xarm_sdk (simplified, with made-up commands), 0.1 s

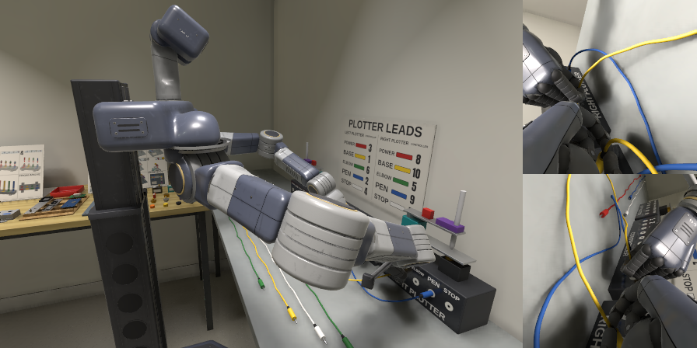R 545 -270 41, 56 3 -83, -1 100 4, 0, tips 19 38 104, 19 52 106, 6 44 63, -10 42 56, -22 42 51. L 544 -143 39, 55 9 -83, 2 99 12, 0, tips 20 -40 103, 20 -51 105, 7 -44 65, -10 -41 58, -21 -41 53. Base. Camera 40 -736 486, 29 92 -27, 95 -30 -1
right.set_servo_cartesian([545.0, -270.4, 40.5, 177.6, 33.8, 179.2])
right.set_gripper_position(0)
right.move_thumb(18.6, 38.3, 103.8)
right.move_index(19.4, 52.2, 106.1)
right.move_middle(6.1, 44.5, 63.0)
right.move_ring(-10.4, 42.2, 55.9)
right.move_little(-21.9, 41.6, 50.9)
left.set_servo_cartesian([543.9, -142.8, 39.2, 171.8, 32.9, 174.3])
left.set_gripper_position(0)
left.move_thumb(20.3, -39.8, 102.8)
left.move_index(20.0, -50.8, 105.2)
left.move_middle(6.7, -43.6, 64.7)
left.move_ring(-9.6, -41.2, 57.8)
left.move_little(-21.5, -40.9, 52.6)
base.move(0.0, 0.0, 0.0)

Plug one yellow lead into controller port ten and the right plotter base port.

right.set_servo_cartesian([556.6, -274.3, 42.9, 177.7, 34.3, 178.7])
right.move_thumb(20.7, 56.8, 93.3)
right.move_index(23.4, 34.4, 94.2)
right.move_middle(6.1, 44.3, 63.1)
right.move_ring(-10.6, 42.5, 55.6)
right.move_little(-21.5, 41.5, 50.8)
left.set_servo_cartesian([567.2, -136.2, 42.8, 171.6, 33.4, 175.2])
left.move_thumb(20.3, -55.8, 94.8)
left.move_index(22.7, -36.1, 95.6)
left.move_middle(6.8, -44.6, 62.7)
left.move_ring(-10.6, -42.2, 55.8)
left.move_little(-21.3, -41.1, 51.9)
base.move(0.1, 0.0, 0.0)
